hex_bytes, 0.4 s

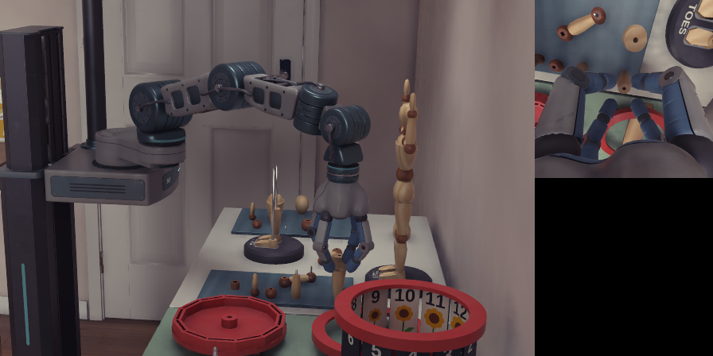R 144 540 1449, -1 100 1, 76 1 -65, 36, tips 0 -27 157, 27 0 157, 0 28 158, -27 0 157. Base. Camera 631, 0 25 97, 100 -1 0

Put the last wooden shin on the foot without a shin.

80380583C7F47FC800C6B800800800800800800800800800800800800800800800
